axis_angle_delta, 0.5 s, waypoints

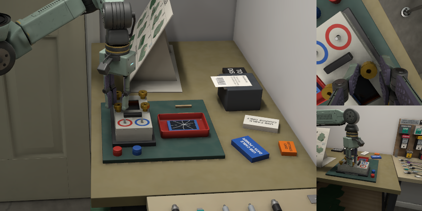R 475 -340 98, 0 0 -100, -56 83 0, 31. Camera -84 -1502 767, 45 76 -47, 87 -50 2

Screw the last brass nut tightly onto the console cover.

position: 0.0 0.0 0.0; rotation: 0.00 0.00 1.00 69.6
